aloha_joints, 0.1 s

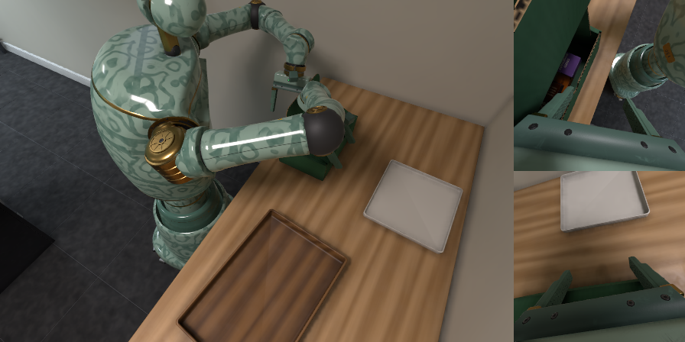R joints 120 14 -121 104 -140 98 100, 560 -121 71, 47 -36 -81, -62 -79 -1, 103. L joints 94 37 -81 114 -105 94 -72, 412 58 103, -21 -37 -91, -87 49 0, 90. Torso joints 236. Base. Camera 237 -678 794, 5 59 -81, 99 -13 -4
[1.646, 0.642, -1.408, 1.998, -1.838, 1.636, -1.250, 0.82, 2.090, 0.253, -2.108, 1.808, -2.444, 1.719, 1.746, 0.94, 0.236, 0.000, 0.000, 0.000]

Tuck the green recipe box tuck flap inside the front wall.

[1.655, 0.698, -1.394, 2.072, -1.826, 1.650, -1.234, 0.82, 2.084, 0.251, -2.105, 1.803, -2.428, 1.728, 1.744, 0.93, 0.236, 0.000, 0.000, 0.000]
